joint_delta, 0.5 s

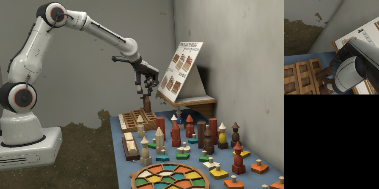R joints -34 25 93 7 30 -30, 613 426 138, 2 0 -100, 70 71 1, 26, tips 22 33 177, 22 99 178, 9 62 102, -14 58 90, -31 56 82. Torso joints 461. Base. Camera 398 -1310 433, 11 98 -17, 99 -12 -8

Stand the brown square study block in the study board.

R548421556437517580499t500500500i500499500m500500502r500499503l501500503 B500500500
